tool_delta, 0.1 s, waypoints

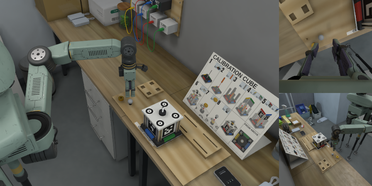R -40 858 942, 1 100 -1, 13 -1 -99, 42. Base. Camera 985, 1 68 73, 100 -1 0

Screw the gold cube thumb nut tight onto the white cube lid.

R477467525501500469500 B500500500
